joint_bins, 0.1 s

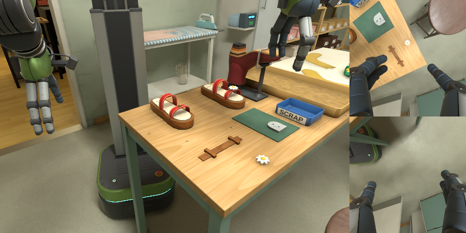R joints -5 56 19 4 -115 5, 663 -163 201, 0 0 -100, 100 0 0, 126, tips 0 -75 146, 12 74 147, -12 74 147. L joints 16 40 68 17 -72 153, 736 382 311, 0 0 -100, 98 -17 0, 81, tips 0 49 146, 12 -49 146, -12 -49 146. Torso joints 789. Base. Camera 1189 25 455, -85 17 -50, 21 98 -1

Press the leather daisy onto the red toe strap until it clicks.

128 120 147 128 117 129 255 128 128 128 128 128 128 128 128 128 128 128 126 128 130 128 164 128 128 128 128 128 128 128 128 128 121 128 128 128
